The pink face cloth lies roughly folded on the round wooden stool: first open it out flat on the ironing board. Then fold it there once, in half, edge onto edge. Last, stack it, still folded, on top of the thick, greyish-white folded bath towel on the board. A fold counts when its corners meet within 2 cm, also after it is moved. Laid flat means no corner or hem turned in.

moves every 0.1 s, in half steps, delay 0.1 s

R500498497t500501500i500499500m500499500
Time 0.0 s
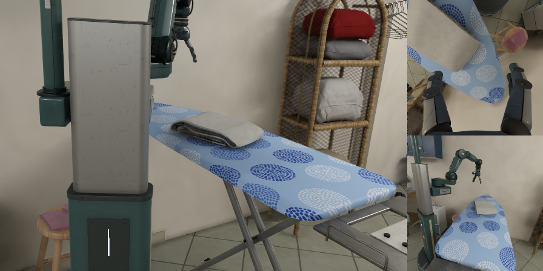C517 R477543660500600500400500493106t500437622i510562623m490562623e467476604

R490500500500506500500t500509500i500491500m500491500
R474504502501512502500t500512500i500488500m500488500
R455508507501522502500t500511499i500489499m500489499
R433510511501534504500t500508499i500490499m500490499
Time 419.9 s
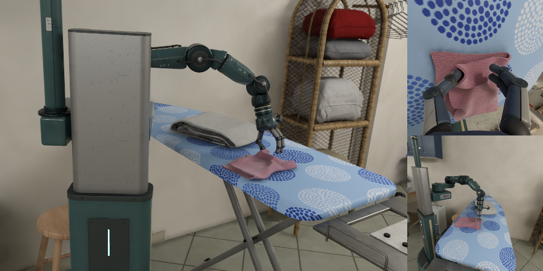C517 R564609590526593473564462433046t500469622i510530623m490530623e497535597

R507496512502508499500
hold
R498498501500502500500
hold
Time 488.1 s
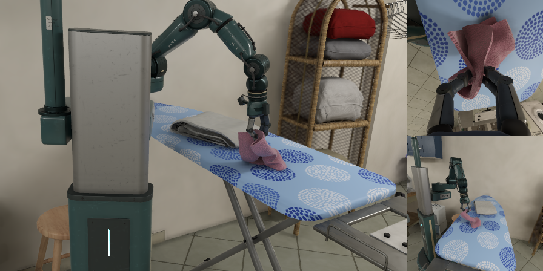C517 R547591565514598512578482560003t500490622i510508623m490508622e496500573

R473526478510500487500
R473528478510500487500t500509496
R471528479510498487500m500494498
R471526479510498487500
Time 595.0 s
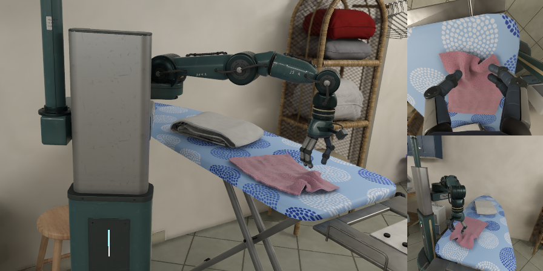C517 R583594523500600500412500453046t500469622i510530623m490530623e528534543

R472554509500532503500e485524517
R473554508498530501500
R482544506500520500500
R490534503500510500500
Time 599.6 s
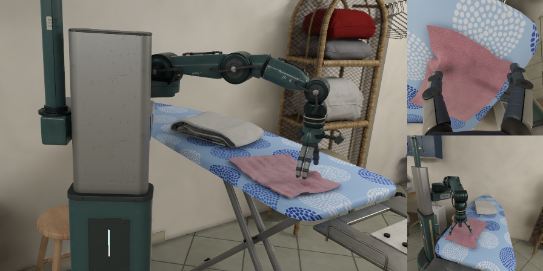C517 R582601531504600501451503413106t500437622i510563623m490562623e525535550

R524488537498438494500
R525488539496438495500
R524490537498440494500
R520492533498446494500
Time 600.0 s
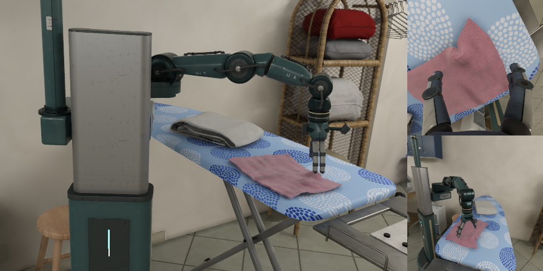C517 R589599540508600502503502400106t500437622i510563623m490562623e528535553

R518492529496452495500
R513492523498464497500
R507494515500476497500
hold
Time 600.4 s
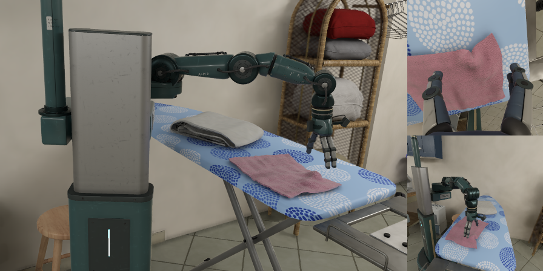C517 R592597545509599503531500405106t500437622i510563623m490562623e530535554

hold
R497498502500500500500
hold
hold
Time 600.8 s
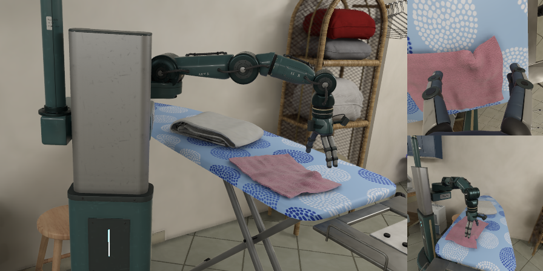C517 R592597545510599504532500405106t500437622i510563623m490562623e530535554

R499508506500496497500t500504500i500495500m500496500
R502516506501492494500t500512500i500487500m500488500e498514504
R503516508501490494500t500512500i500488500m500488500e498518504
R502516509501490494500t500510500i500488500m500489500
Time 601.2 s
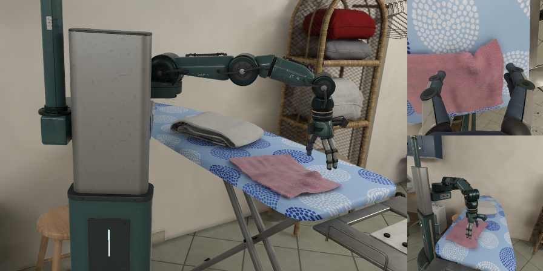C517 R593600546512599505537500407091t500447623i510552623m490552624e530537555

R503518508501490494500t500507500i500488500m500489500
R503518508501488494500t500505500i500488500m500489500
R503518508502490493500t500505500i500495500m500490500
R502518509502490493500t500506500i500495500m500496500
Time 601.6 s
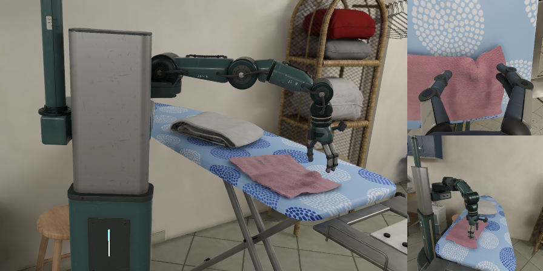C517 R595604548516598507544499410071t500454623i510540623m490540623e529540555

R503518508501490494500t500507500i500496500m500496500
R502516506501490494500t500501500i500497500
R501508504t500511499i500488499m500488499
Rt500503499i500499500m500499500
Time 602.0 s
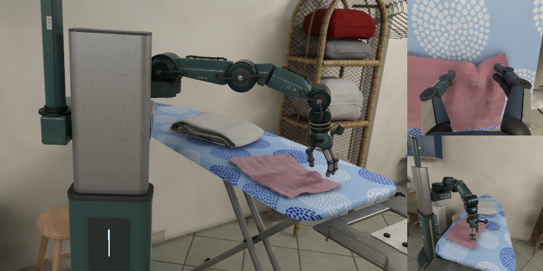C517 R596608549519598509550498414060t500460623i510535623m490534623e529541556

Rt500503499
R496498501t500499500
hold
hold
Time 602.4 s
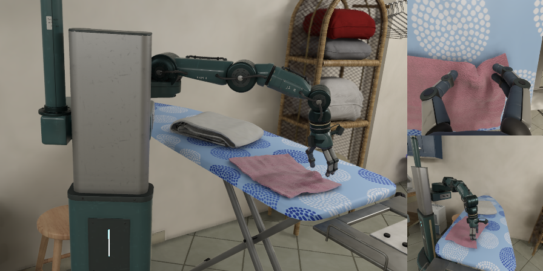C517 R596608549519598509550498413058t500463622i510536623m490535623e529541556

R497504502
R497512502
R498520501
R497524500
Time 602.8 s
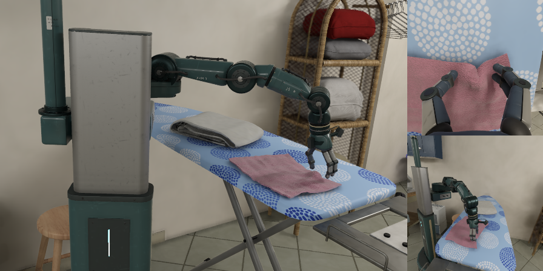C517 R596610549519598509550498413058t500463622i510536623m490536623e530543556

R496524501
R497522502
R497514502
hold
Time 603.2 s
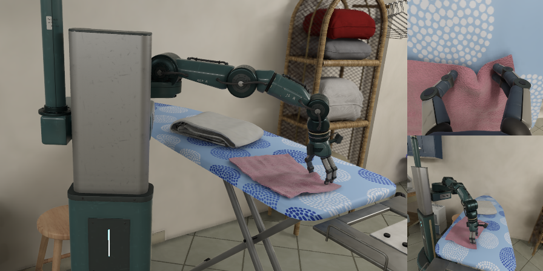C517 R596614549519598509550498413058t500463622i510536623m490535623e530545555

Rm500501500
hold
Rt500496500i500504500m500505500
R497504500501502502500t500486500i500513500m500515500
R496504498501504502500t500473498i500520500m500526499
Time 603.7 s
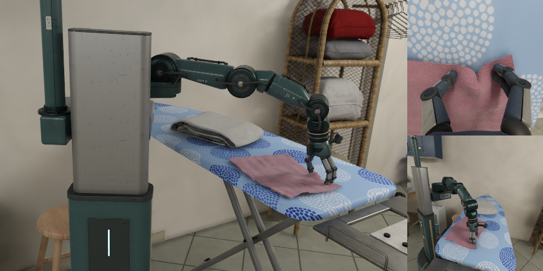C517 R596615549519598508549498413065t500459622i510540623m490538623e530546555

R496504495502506499500t500470496i500520500m500532497
R498504494502506499500t500480496i500513500m500528495
R496504495501504502500i500508499m500521493
R496502495501504502500t500499500m500511495
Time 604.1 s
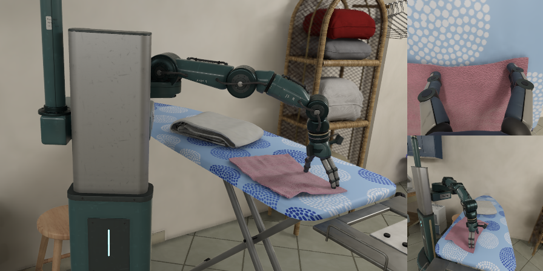C517 R596615548519598508546498411106t500432619i510560623m490571619e530546554

R496498495500504500500t500502502m500499501
R495498496500504500500t500504503i500502500m500490505
R496498498500504500500t500506503i500502500m500489505
R499500496500504500500t500506502m500492503
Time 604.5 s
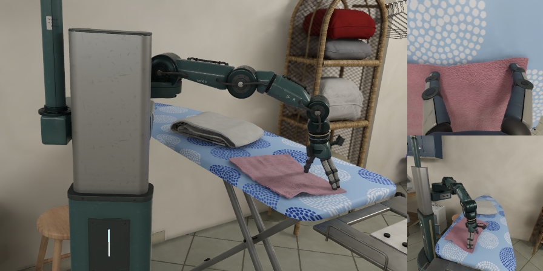C517 R596615547519598508543499410106t500433621i510563623m490568621e530545554

R499500496t500506502m500494502
R498500497500502500500i500499500m500494502
R496502495500504500500
Rm500495502
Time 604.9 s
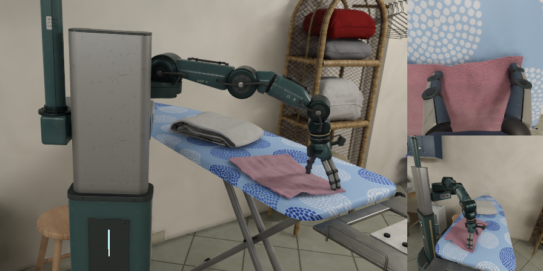C517 R596615545519598508541499409106t500437622i510562623m490563622e530546553

R495502496500504500500m500496502
R495502494
R495502494500502500500t500502501
R496502495500504500500
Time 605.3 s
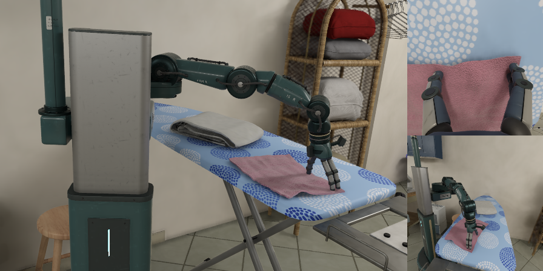C517 R596615544520598507540499408106t500437622i510562623m490561624e530545553

R498502497t500501501
R498502497m500499501
Rt500502501
Rm500501500
